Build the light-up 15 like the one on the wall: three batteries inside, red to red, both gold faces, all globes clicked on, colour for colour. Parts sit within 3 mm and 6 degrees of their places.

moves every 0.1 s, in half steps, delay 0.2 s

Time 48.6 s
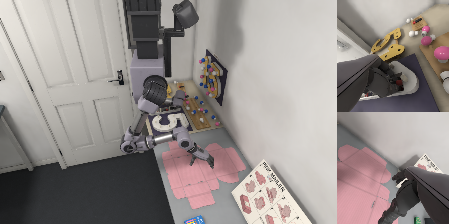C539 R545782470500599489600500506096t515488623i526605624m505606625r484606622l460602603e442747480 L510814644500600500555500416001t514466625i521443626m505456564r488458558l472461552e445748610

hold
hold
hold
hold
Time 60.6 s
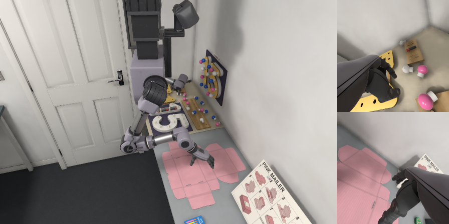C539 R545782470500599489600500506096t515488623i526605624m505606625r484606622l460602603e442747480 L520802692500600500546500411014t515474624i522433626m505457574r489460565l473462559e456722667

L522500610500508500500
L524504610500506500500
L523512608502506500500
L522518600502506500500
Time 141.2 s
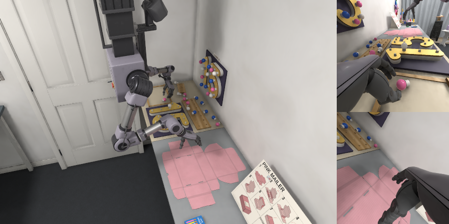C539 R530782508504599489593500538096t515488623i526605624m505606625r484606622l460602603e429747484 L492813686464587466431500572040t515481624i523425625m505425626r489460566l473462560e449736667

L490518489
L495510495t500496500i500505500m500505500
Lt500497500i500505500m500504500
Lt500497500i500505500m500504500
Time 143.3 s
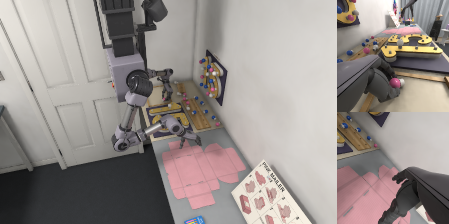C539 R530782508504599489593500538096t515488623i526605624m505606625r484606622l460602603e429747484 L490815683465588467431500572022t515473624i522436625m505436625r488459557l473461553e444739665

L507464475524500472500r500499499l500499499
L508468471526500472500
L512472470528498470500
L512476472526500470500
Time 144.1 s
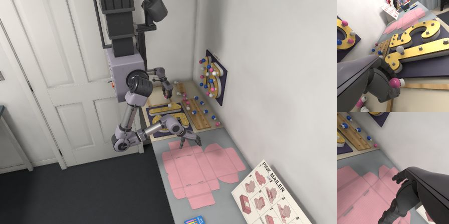C539 R530782508504599489593500538096t515488623i526605624m505606625r484606622l460602603e429747484 L495804674501600502430499572022t515473624i522436625m505436625r488457556l472460551e407738664

L510486470528500470500
L512488470528500470500
L514488468528500472500
L514488470528500472500
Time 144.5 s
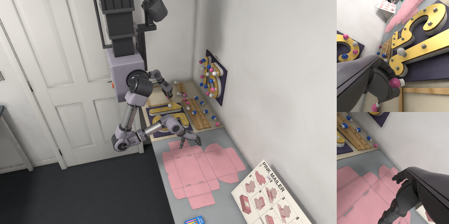C539 R530782508504599489593500538096t515488623i526605624m505606625r484606622l460602603e429747484 L498801669519596519430500572022t515473624i522436625m505436625r488457556l472460551e399739659

L514490470528500472500
L514494468530500470500
L515498464530500470500
L517502461528500472500
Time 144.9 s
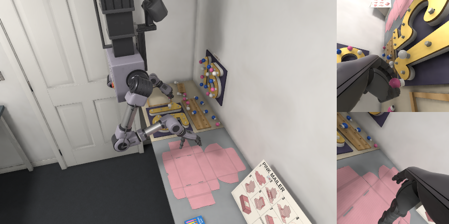C539 R530782508504599489593500538096t515488623i526605624m505606625r484606622l460602603e429747484 L502798663540583539430500572022t515473624i522436625m505436625r488457556l472460551e391745639

L515506466525500476500
L512514474518500481500
L508516485510500488500
L505512493
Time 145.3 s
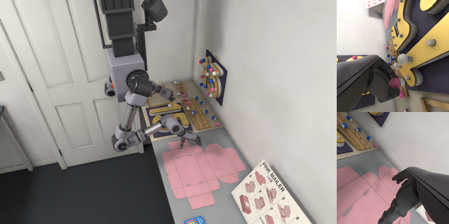C539 R530782508504599489593500538096t515488623i526605624m505606625r484606622l460602603e429747484 L505798657552568551430500572022t515473624i522436625m505436625r488457556l472460551e391748623

L502508498
L500504500500500500500
hold
hold
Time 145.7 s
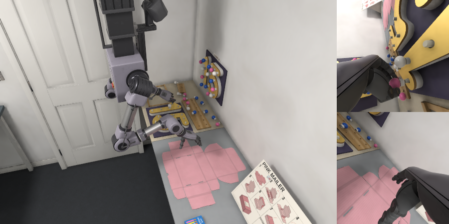C539 R530782508504599489593500538096t515488623i526605624m505606625r484606622l460602603e429747484 L506800655555565553430500572022t515473624i522436625m505436625r488457556l472460551e392749617

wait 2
L502500500498500502500
L506502499497500508500
L508502501495500509500
L506504499
L500506500
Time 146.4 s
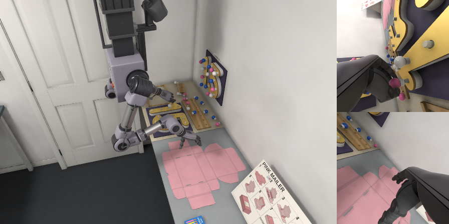C539 R530782508504599489593500538096t515488623i526605624m505606625r484606622l460602603e429747484 L506800655552567552430499572022t515473624i522436625m505436625r488457556l472460551e394750617

L498508500
L500508500
L500510500
L500512500
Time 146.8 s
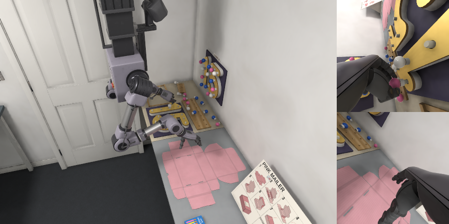C539 R530782508504599489593500538096t515488623i526605624m505606625r484606622l460602603e429747484 L507802655552568552430499572022t515473624i522436625m505436625r488457556l472460551e394750618

L498498498
hold
hold
hold
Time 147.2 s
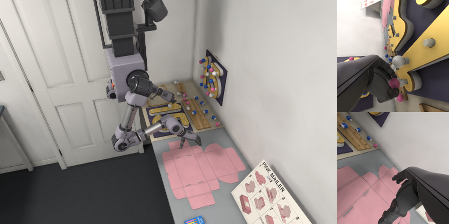C539 R530782508504599489593500538096t515488623i526605624m505606625r484606622l460602603e429747484 L507802655552568552430499572022t513473624i522436625m505435625r488457556l472460551e394750617

hold
hold
L500492500
L500484500500500502500
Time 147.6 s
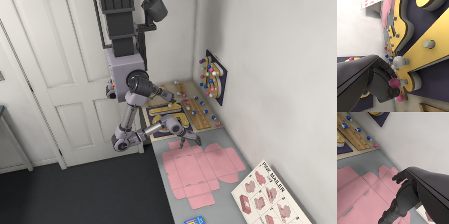C539 R530782508504599489593500538096t515488623i526605624m505606625r484606622l460602603e429747484 L507802655552568552430499572022t514473624i522436625m505435625r488457556l472460551e394750617

hold
L500494500
hold
hold
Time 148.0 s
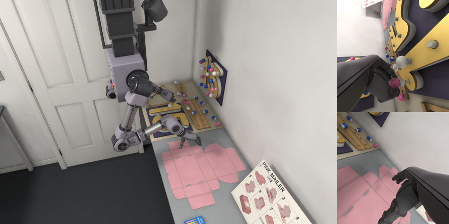C539 R530782508504599489593500538096t515488623i526605624m505606625r484606622l460602603e429747484 L507800655551569552430498572022t514473624i522436625m505435625r488457556l472460551e394750618

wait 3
L500504500501502496500
L502508502501502490500
L500510502499500490500
L500508502
L500506500
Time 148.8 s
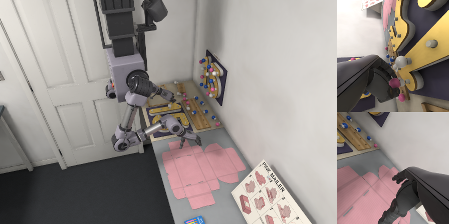C539 R530782508504599489593500538096t515488623i526605624m505606625r484606622l460602603e429747484 L507800655554567551431500572022t514473624i522436625m505435625r488457556l472460551e393750618

L500506500
L500508500t503481495m500511495
L500510500
L500500500
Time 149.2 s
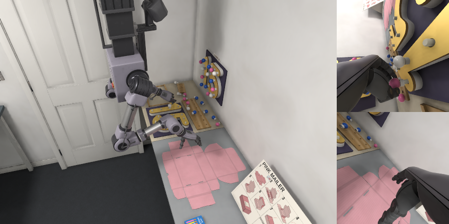C539 R530782508504599489593500538096t515488623i526605624m505606625r484606622l460602603e429747484 L507802656555566551431502572022t514473624i522436625m505435625r488457556l472460551e393750619

hold
hold
hold
hold
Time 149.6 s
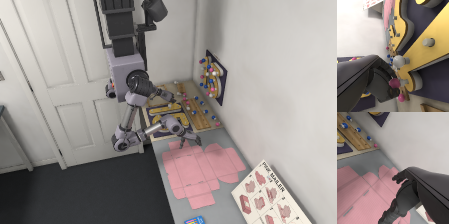C539 R530782508504599489593500538096t515488623i526605624m505606625r484606622l460602603e429747484 L507802656555566551431502572022t514473624i522436625m505436625r488457556l472460551e393750619

hold
L500492498
L498486498
hold
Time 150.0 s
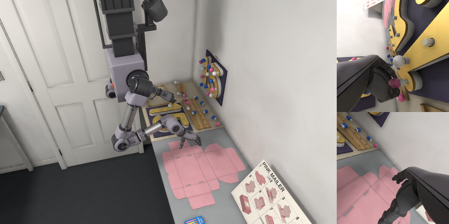C539 R530782508504599489593500538096t515488623i526605624m505606625r484606622l460602603e429747484 L507801656555566551431502572022t515474624i522436625m505436625r488457556l472460551e393750619

L500496500
hold
hold
hold
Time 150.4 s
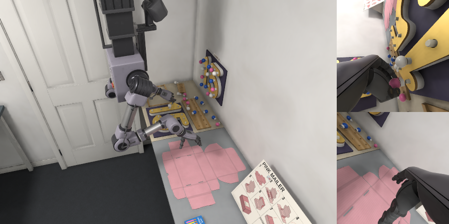C539 R530782508504599489593500538096t515488623i526605624m505606625r484606622l460602603e429747484 L507800655555566551431502572022t515474624i522436625m505436625r488457556l472460551e392749619

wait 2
L498500500
L494502499501498504500
L492504499501498506500
L496506499
L498506500500500502500
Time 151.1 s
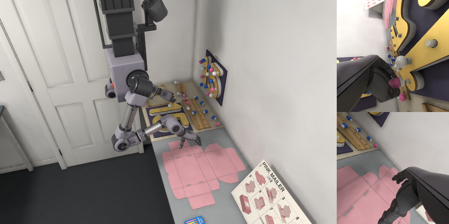C539 R530782508504599489593500538096t515488623i526605624m505606625r484606622l460602603e429747484 L506800655554567552430501571022t515474624i522436625m505436625r488457556l472460551e392749618

L500506500
L500508500
L500510500
L500510500
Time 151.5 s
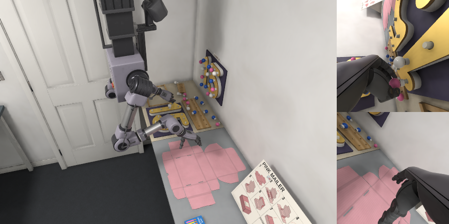C539 R530782508504599489593500538096t515488623i526605624m505606625r484606622l460602603e429747484 L506801655553567552430500571022t515474624i522436625m505436625r488457556l472460551e393750617

L500512500
L500510500
hold
hold
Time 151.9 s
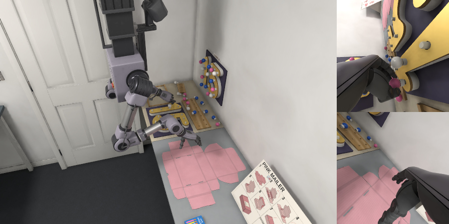C539 R530782508504599489593500538096t515488623i526605624m505606625r484606622l460602603e429747484 L506804655553567552430500571022t515474624i522436625m505436625r488457556l472460551e393750617

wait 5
Lt502487497i500507498m500506498
Lt500497500i500502500m500502500
Lt500501500i500499500m500499500
hold
